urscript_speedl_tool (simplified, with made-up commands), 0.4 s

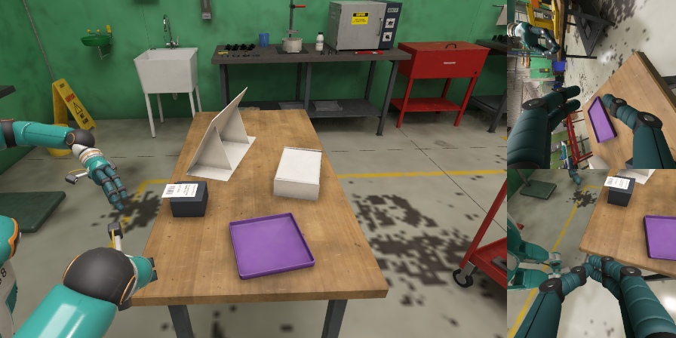R -236 464 358, -24 76 61, 93 0 36, 0, tips 0 -5 145, 12 4 147, -12 4 146. L -365 487 611, 61 44 -66, -32 90 30, 32, tips 0 25 145, 12 -24 146, -12 -24 147. Base. Camera 1495, -1 54 84, 100 2 0

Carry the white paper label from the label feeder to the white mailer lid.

right: speedl(in_tool([0.000, 0.000, 0.000, 0.00, 0.00, 0.00]), a=5)
right: rq_move(255)
right: set_thumb([0.000, 0.000, 0.000])
right: set_index([0.000, 0.000, 0.000])
right: set_middle([0.000, 0.000, 0.000])
left: speedl(in_tool([0.000, 0.000, 0.000, 0.00, 0.00, 0.00]), a=5)
left: rq_move(190)
left: set_thumb([0.000, 0.000, 0.000])
left: set_index([0.000, 0.000, 0.000])
left: set_middle([0.000, 0.000, 0.000])
set_base([0.016, 0.068, -0.078])
